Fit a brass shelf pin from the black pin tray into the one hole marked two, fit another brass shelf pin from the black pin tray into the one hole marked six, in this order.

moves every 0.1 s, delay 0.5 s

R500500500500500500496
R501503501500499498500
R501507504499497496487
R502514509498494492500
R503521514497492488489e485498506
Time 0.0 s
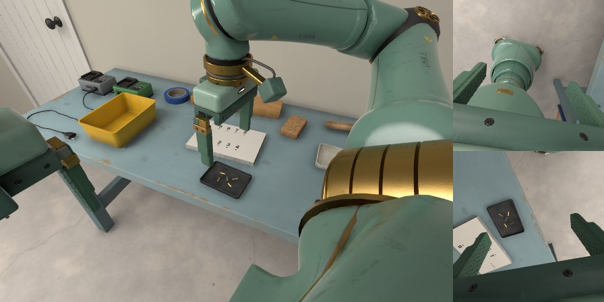C542 R499568331500600499443500418110e568526347 L451554277500600501558499582110e410498217

R503526517497490485500e479500509
R503528517497489485489e476497508 L500499499
R503529517497489485500e475496508
R503528517498490485489
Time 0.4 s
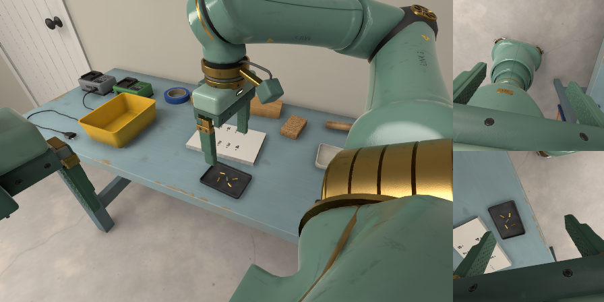C542 R500570333504600498445501416096e568526348 L451554277500600501558499582110e410498217

R503528518498489484500
R503528518497489484489
R502528518497489485500
R502528518497489485489
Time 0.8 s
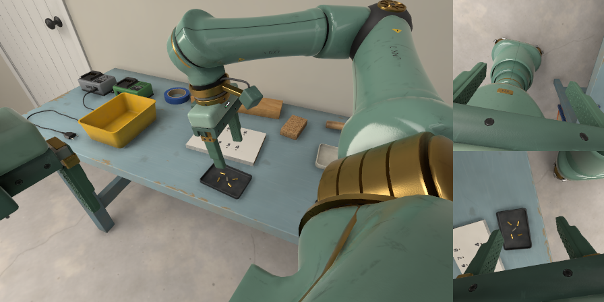C542 R501583341529596496461507408074e557525352 L451554277500600501558499582110e410498217

R502528517497489485500
R502528517497489485490
R502528518498489485500
R502528517498489485495
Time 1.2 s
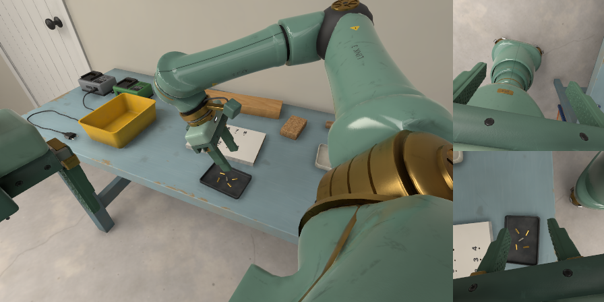C542 R502595348551586497478510403052e543526355 L451554277500600501558499582110e410498217

R502527515497489485500
R501524511497489485500
R500519506498490486500
R499515502498491489500
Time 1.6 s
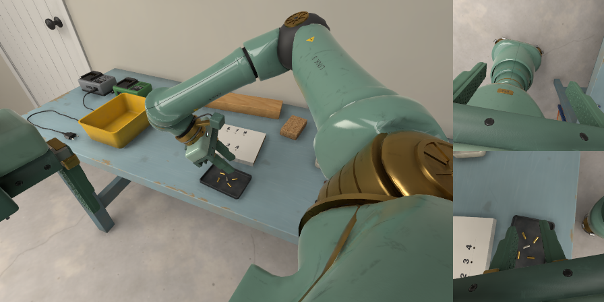C542 R503607356569572503496508400031e528531355 L451554277500600501558499582110e409498217

R499510501499494493500
R500505500500497497500
R500501500500499499500
hold
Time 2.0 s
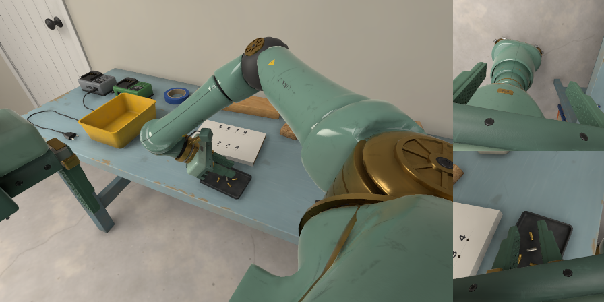C542 R504618361582556511512502401026e514541353 L451554277500600501558499582110e410498217

hold
hold
hold
hold
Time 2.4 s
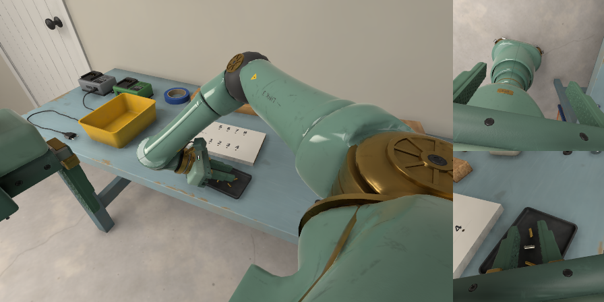C542 R503620361585550515518500402026e510544352 L451554277500600501558499582110e409498217

hold
R503503500500500500492
R506506500500501500487
R507509500
R505510501
R503509501
R502506500
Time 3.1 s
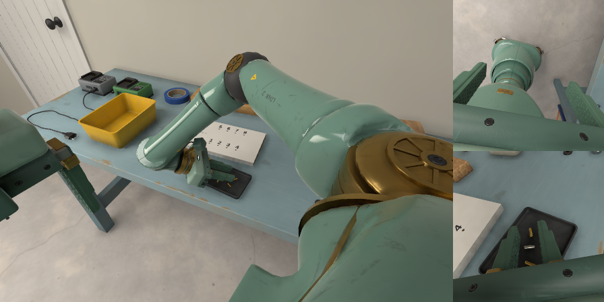C542 R504621361585550515518500402017e510544352 L451554277500600501558499582110e409498217

hold
R500501499
hold
hold
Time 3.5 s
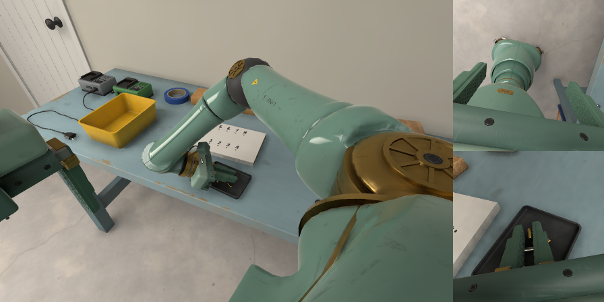C542 R506625361586550514517500401013e511547352 L451554277500600501558499582110e409498217

R501500500
R501499500500501500487
hold
hold
hold
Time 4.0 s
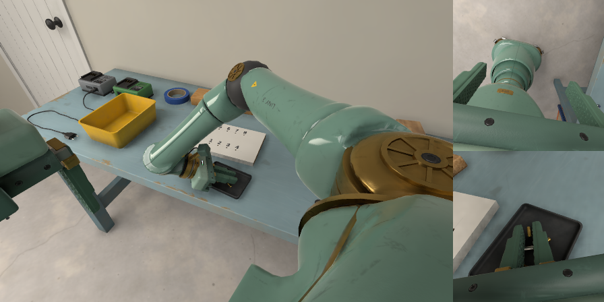C542 R506625361586550515517500401013e510548352 L451554277500600501558499582110e409498217

hold
hold
R500496500500500501500
R500493501500500503500
R499488502499500507500
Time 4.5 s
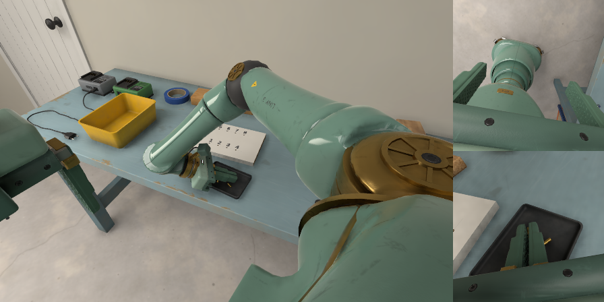C542 R506625361586550514516500401004e510548352 L451554277500600501558499582110e409498217

R499484504498500511500
R499482506497500515500
R499483508497500518500
R498486510497500519500
R496490513497500519500
R494495517497500518500
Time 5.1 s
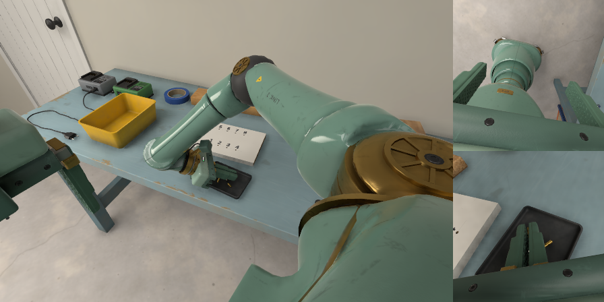C542 R505622362582556514516500401004e517543354 L451554277500600501558499582110e410498217

R493498520497500519500
R493499521497500519500
R493499520497499519500
R493500520497499519500
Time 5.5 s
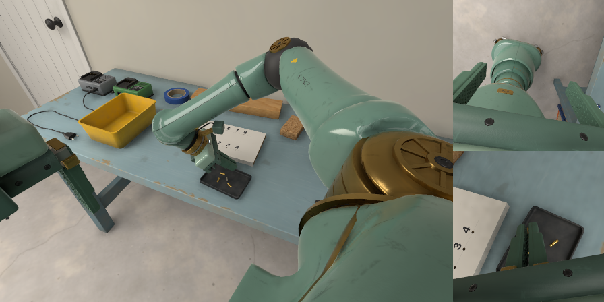C542 R505616365567573511516500401004e530539356 L450554277500600501558499582110e409498217

R493500521497500519500
R493500521497500520500
R493500521497500520500
R493500521497500519500
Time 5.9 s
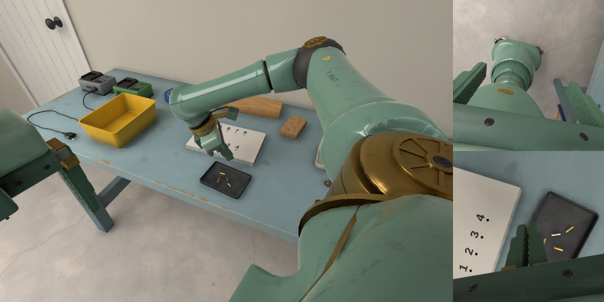C542 R502615373545589507516500401004e543539356 L451554277500600501558499582110e409498217

R492500520497500519500
R492501519497500520500
R493502518497500520500
R495504515497500519500
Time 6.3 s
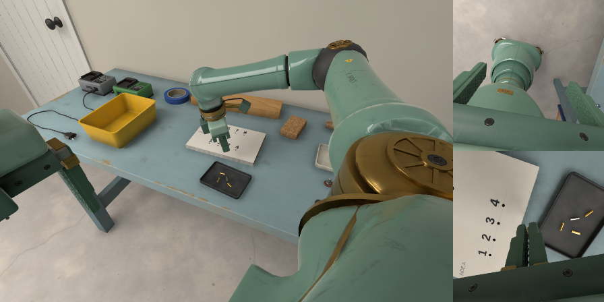C542 R498615383516599502517500401004e554541354 L451554277500600501558499582110e409498217

R496506511497500519500
R498508507496500519500
R499508505497500518500
R500508503498500515500
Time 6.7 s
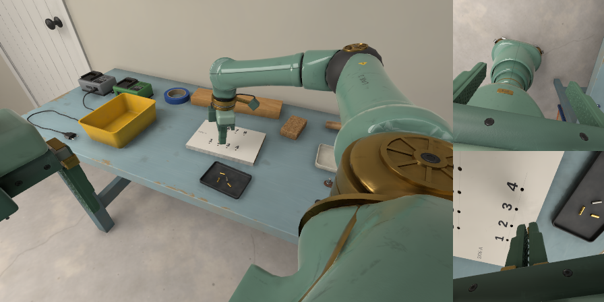C542 R495615392488599498517500401004e559542352 L451554277500600501558499582110e409498217

R500506502498500510500
R500503500499500505500
R500502499
hold
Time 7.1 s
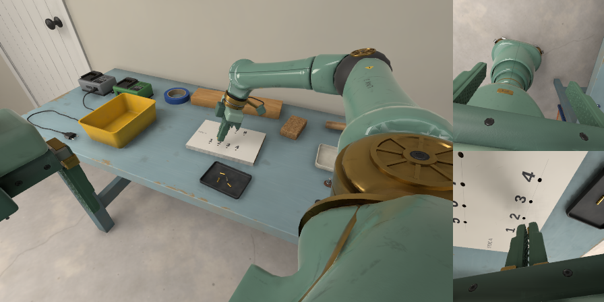C542 R494617396465593494517500401004e561543351 L451554277500600501558499582110e409498217

hold
hold
R499503500
R500506500
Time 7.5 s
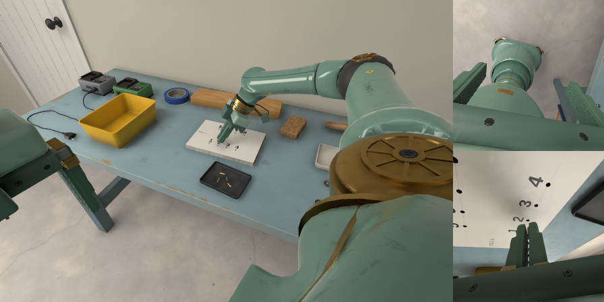C542 R494620397451587492517500402004e563545350 L451554277500600501558499582110e409498217

R500506500
R501504500
R500502500
R500502500
hold
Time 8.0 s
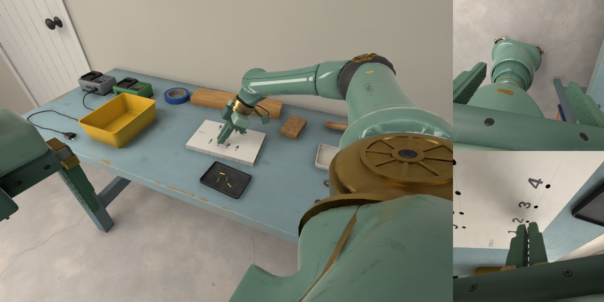C542 R493621397451587491517500402004e562545351 L450554277500600501558499582110e409498217

R500501499
R500501499
hold
hold
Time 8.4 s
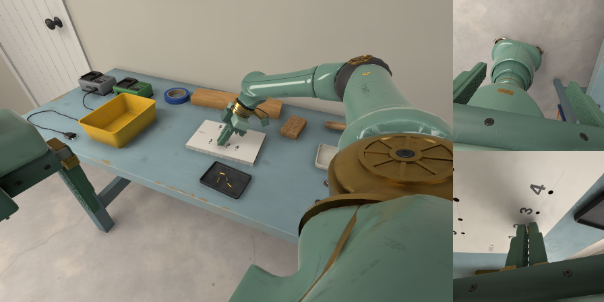C542 R493623398451587492517500401004e562546351 L451554277500600501558499582110e409498217

R500501499501500493509
R501501499502500486500
R501502500503500482500 L500500500
R501501500503500481500
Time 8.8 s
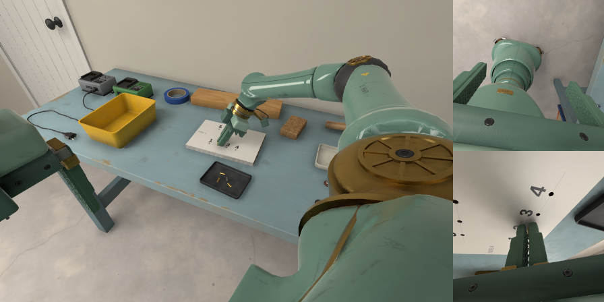C542 R493623397451587492517500401004e562546351 L451554277500600501558499582110e409498217

R501501500504500480500
R501501500504500481500
R501499500503500488500
R500498500501500495515
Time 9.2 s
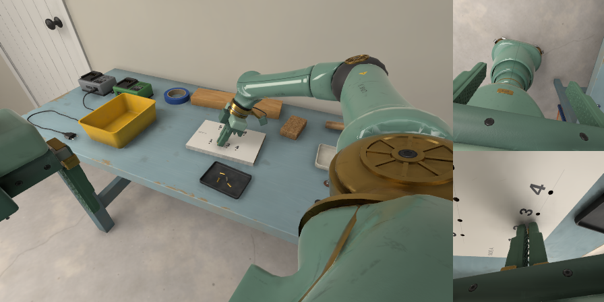C542 R494624397462592493517500401004e559545352 L451554277500600501558499582110e409498217

hold
hold
hold
R500496499
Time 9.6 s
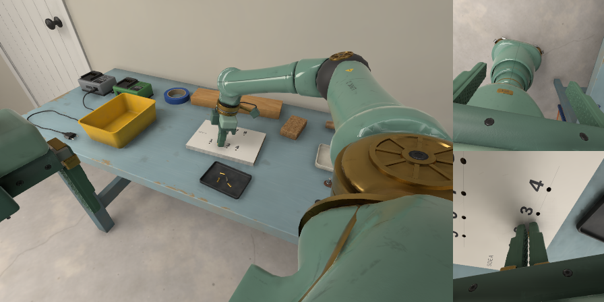C542 R494624397486599498517500402005e553545354 L451554277500600501558499582110e409498217

R501492499501499499500
R501487497503497496500
R500485495505494493500
R500484492507491490500
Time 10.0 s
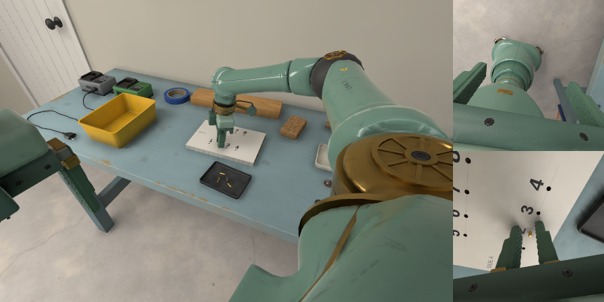C542 R494624398490600498517500402020e551545354 L451554277500600501558499582110e409498217

R500486489509490488503
R500490485510489488500
R500494482510489488500e498494501
R500497479509489487500
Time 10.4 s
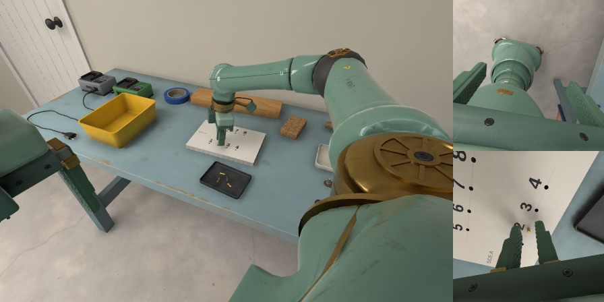C542 R494620397494600501520502402020e552544354 L451554277500600501558499582110e409498217

R500499477509489487500
R500500476509489487500
R500500476509489487500
R499499476509489487500
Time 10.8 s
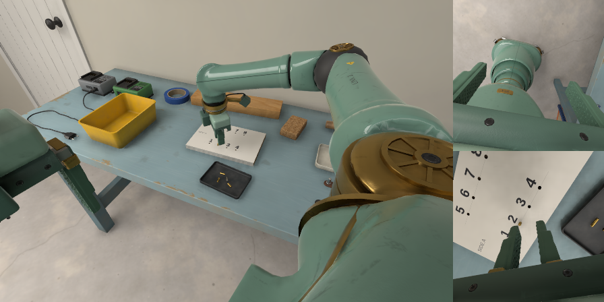C542 R494615391511598516538511408023e552541354 L451554277500600501558499582110e409498217

R499500476509489488503
R499500476510489488500
R500500476510489487500
R499500476509489487500
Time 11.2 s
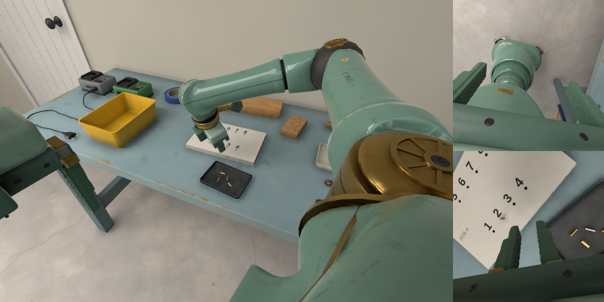C542 R494614381525591532555514417023e548540355 L451554277500600501558499582110e410498217

R499501477509489487500
R500502481509489487500
R500505485509489487500
R499507488510489487500
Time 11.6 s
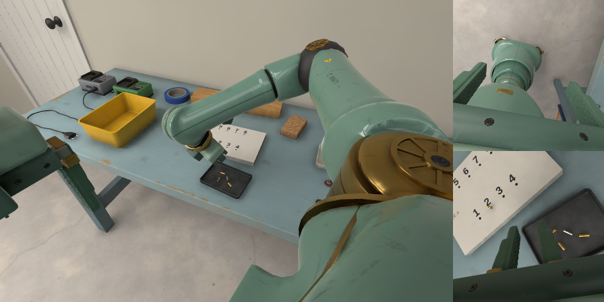C542 R494614371533580549570514430026e540540356 L451554277500600501558499582110e410498217

R499508491510490488500
R499507493508491490500
R499506494506493492500
R499505496503496495500
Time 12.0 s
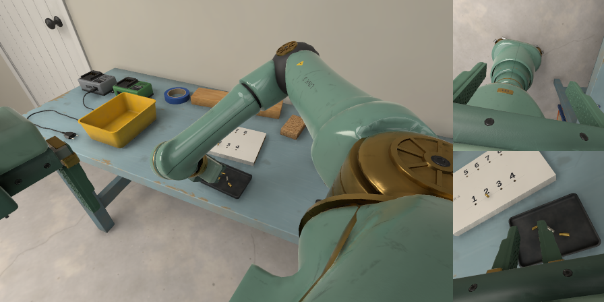C542 R493615363537566565583508444026e528541356 L451554277500600501558499582110e410498217

R500503498501498498500
hold
R501500500500500500500
hold
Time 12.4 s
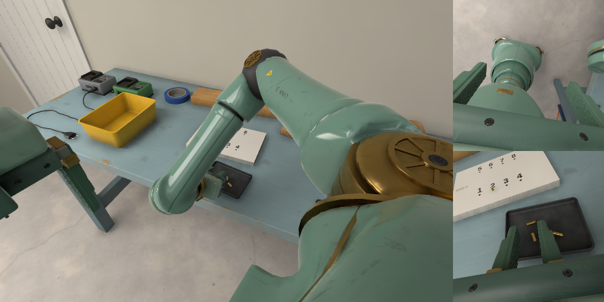C542 R493619360537552577590501456026e515544353 L451554277500600501558499582110e410498217

hold
R501503500500498500492
R502507502500497500487
R502510502500496500500
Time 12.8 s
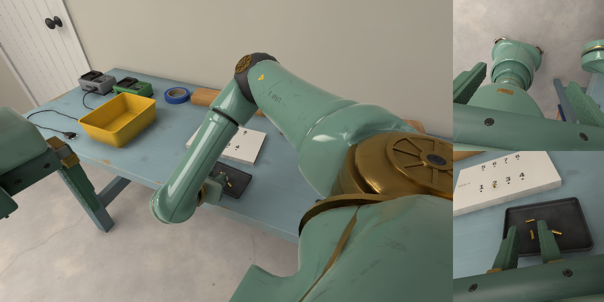C542 R493619360536550578591500458026e514545353 L451554277500600501558499582110e410498217

R502511502500497500500
R501509501
R501506501
hold
hold
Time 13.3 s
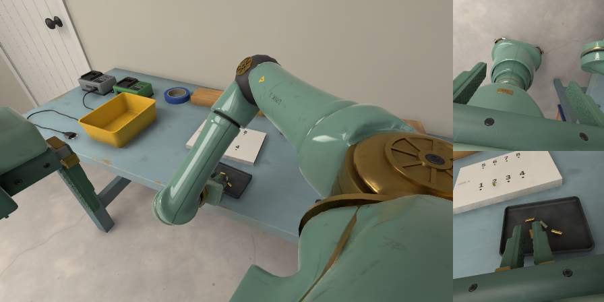C542 R493622360534550579592500460013e515547353 L451554277500600501558499582110e410498217

hold
R500499500500499500500
hold
R500499500500499500500
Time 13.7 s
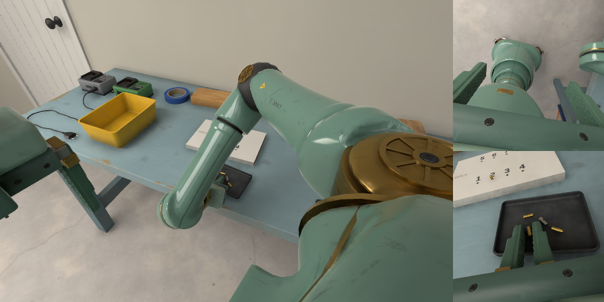C542 R494625361533550580593500462013e516549353 L451554277500600501558499582110e410498217

hold
R500500500500500500487
hold
hold
hold
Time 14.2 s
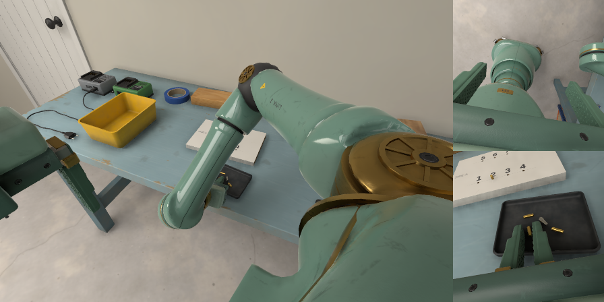C542 R494625361532550580593500463013e516549353 L451554277500600501558499582110e410498217

hold
hold
R501496500500500501500
R501492501499501502500
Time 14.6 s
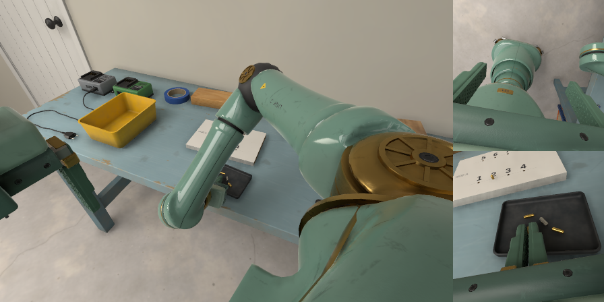C542 R494625361532550580593500463004e516549353 L451554277500600501558499582110e410498217

R501486503496503506500
R501483506492506509500
R502481510490508511500
R502482513489508513500
R503487517489509514500
R503492522489509514500
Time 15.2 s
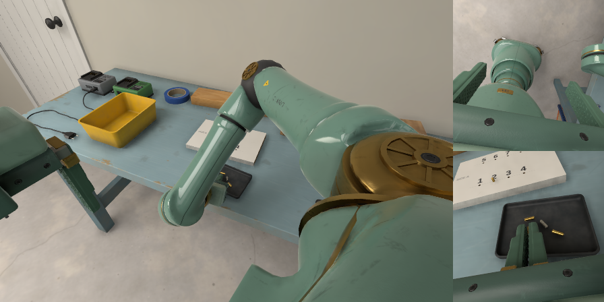C542 R494622361531553579592503462004e520547354 L451554277500600501558499582110e410498217

R503496526489509514500
R504498527489508515500
R505499527489508515500
R504499527489509514500
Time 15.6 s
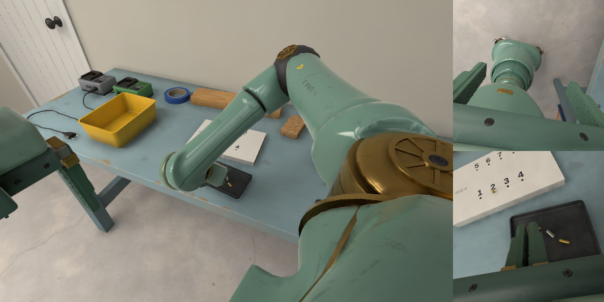C542 R494616366529568567587510452004e532542356 L451554277500600501558499582110e410498217

R504499527489509514500
R504499527489508514500
R505500528489509515500
R505500527489509515500
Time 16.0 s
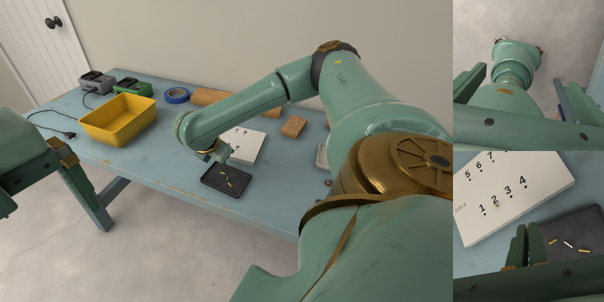C542 R496614378520585549575519437004e552540354 L451554277500600501558499582110e410498217

R504500527489509514500
R504499527488508514500
R504500526488508514500
R504500526489509514500
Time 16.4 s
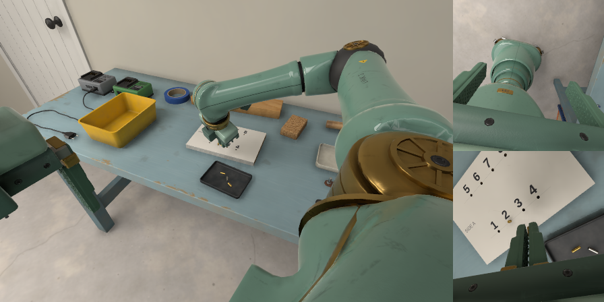C542 R497614388509593535564521426004e558540353 L451554277500600501558499582110e410498217

R504500526489509514500
R504500526489509514500
R504502524489509515500
R504504520489509514500
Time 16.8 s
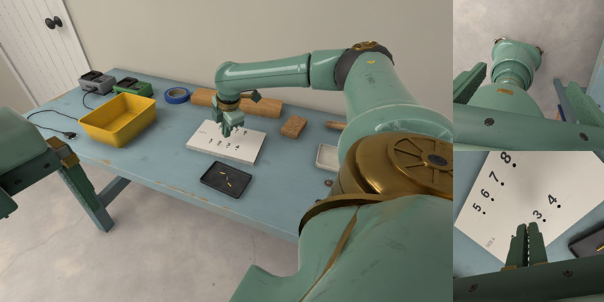C542 R499614400493598518549519415004e561540352 L451554277500600501558499582110e410498217

R503506514490509514500
R502508509490509513500
R501507505492507511500
R501506503494505508500
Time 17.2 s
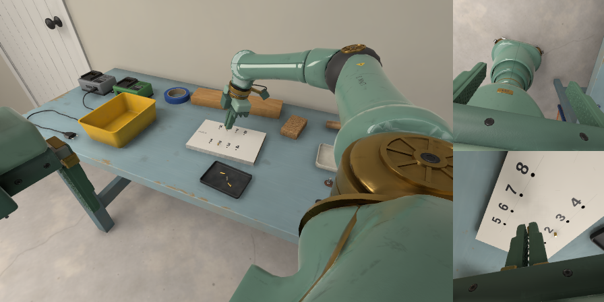C542 R501615412471596502532511406004e555543353 L451554277500600501558499582110e410498217

R501504501
R501503500499501501500
R500501499
hold
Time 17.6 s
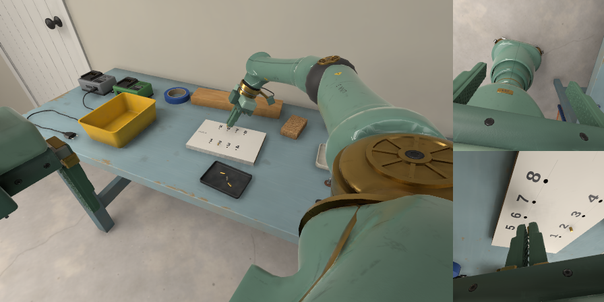C542 R501618417454589493519502402004e547549354 L451554277500600501558499582110e410498217

hold
hold
R500502500
R500505500
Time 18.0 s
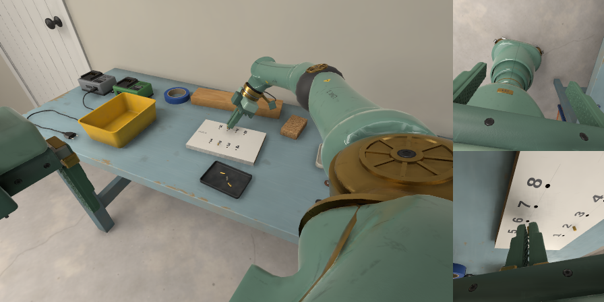C542 R502619417451587492517500401004e545551354 L451554277500600501558499582110e410498217

R500506500
R500503500e496508500
R500502500
R501502500
R500502500
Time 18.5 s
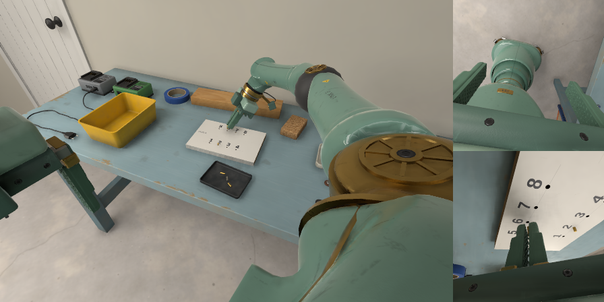C542 R502621417451587492517500401004e544552354 L451554277500600501558499582110e410498217

R500502499
hold
hold
hold
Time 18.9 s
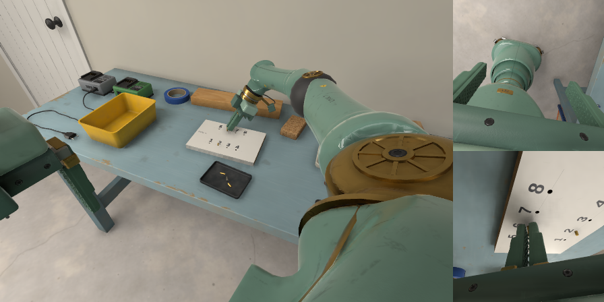C542 R501622417451587492517500401004e542554354 L451554277500600501558499582110e409498217

R501500499501500493509
R501501499502500486500e501496501
R501500500503500482500
R501500500503500481500
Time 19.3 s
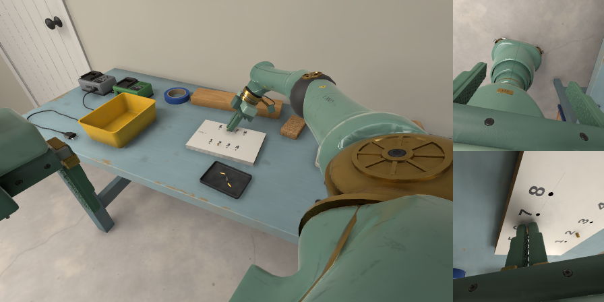C542 R501623417451587492517500401004e542555354 L451554277500600501558499582110e409498217

R500500500504500480500
R500499500504500481509
R500498500502500488500
R500499500501500496515
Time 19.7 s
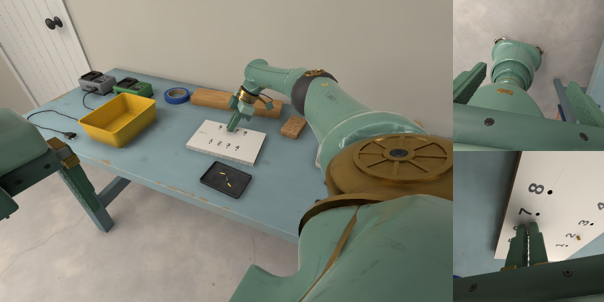C542 R502623417465594494517500401005e542553354 L451554277500600501558499582110e409498217

hold
R501499499500500500500
R500499499
hold
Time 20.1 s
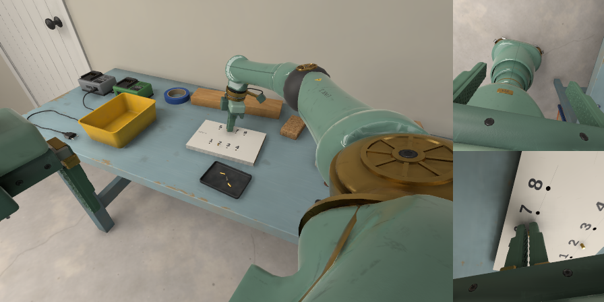C542 R502623417489599498517500401005e538551355 L451554277500600501558499582110e410498217

hold
hold
R501495500
R501489500500500500510
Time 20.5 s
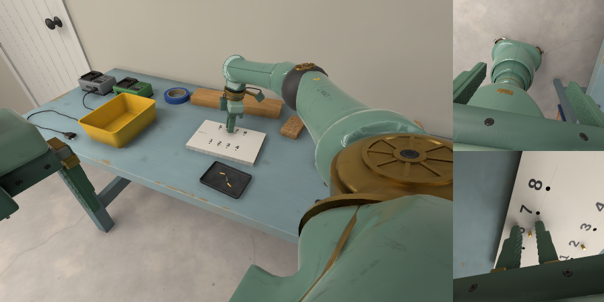C542 R502623417490599498517500401020e538551355 L451554277500600501558499582110e410498217

R501477500
R501466500500500500522
R503457500
R504455500500500500508
R504463500
